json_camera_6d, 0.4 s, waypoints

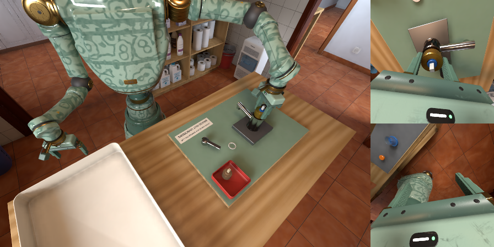R -528 142 791, -3 63 78, -99 11 -13, 110. L 326 -52 731, -3 63 78, -19 -77 61, 48. Base. Camera 1505, 3 -63 -78
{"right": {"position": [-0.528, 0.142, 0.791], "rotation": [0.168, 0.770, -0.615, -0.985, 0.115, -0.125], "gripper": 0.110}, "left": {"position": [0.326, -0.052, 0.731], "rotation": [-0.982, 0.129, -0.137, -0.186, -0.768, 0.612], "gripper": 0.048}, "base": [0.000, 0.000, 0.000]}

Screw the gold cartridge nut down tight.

{"right": {"position": [-0.527, 0.142, 0.791], "rotation": [0.168, 0.770, -0.615, -0.985, 0.115, -0.125], "gripper": 0.110}, "left": {"position": [0.327, -0.053, 0.731], "rotation": [-0.853, -0.423, 0.306, 0.521, -0.659, 0.543], "gripper": 0.058}, "base": [0.000, 0.000, 0.000]}
